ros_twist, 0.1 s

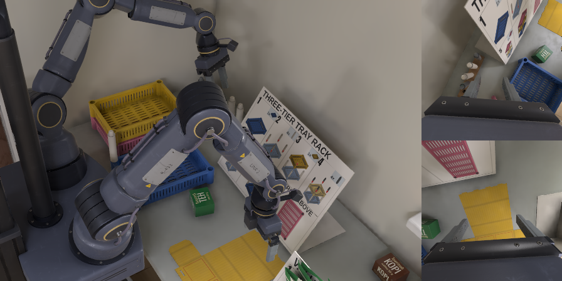R 418 -327 107, 0 0 -100, -15 -99 0, 110. L 604 139 231, 11 -32 -94, -93 -36 1, 49. Base. Camera -212 -965 1238, 43 61 -67, 83 -55 4

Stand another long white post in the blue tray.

right_twist: {linear: {x: 0.000, y: 0.000, z: 0.000}, angular: {x: 0.00, y: 0.00, z: 0.00}}
right_gripper: {position: 0.110}
left_twist: {linear: {x: 0.210, y: -0.032, z: -0.085}, angular: {x: 0.04, y: 0.07, z: 0.45}}
left_gripper: {position: 0.049}
cmd_vel: {linear: {x: 0.000, y: 0.000}, angular: {z: 0.00}}
